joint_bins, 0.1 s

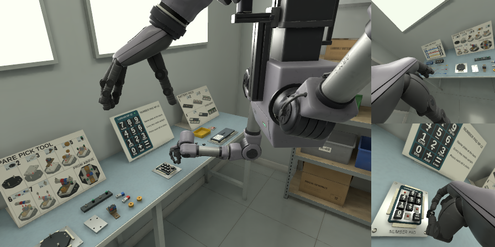R joints -4 2 99 -31 -75 63, 427 -373 46, 4 -1 -100, 51 -86 3, 4, tips 15 32 109, 22 57 110, 5 45 63, -12 43 56, -28 40 51. L joints 12 142 108 -45 52 -166, 411 317 631, 0 0 -100, -100 0 0, 96, tips 15 12 123, 26 -105 124, 5 -106 125, -16 -106 122, -40 -102 103. Torso joints 609. Base. Camera 306 742 759, 5 -92 -39, -100 -4 -3

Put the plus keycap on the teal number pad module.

129 127 124 130 136 122 2 128 128 128 128 128 128 128 128 128 128 128 128 128 128 128 128 128 128 128 128 128 255 128 128 128 128 128 128 128 128 128 128 128 128 128 128 128 128 128 128 128
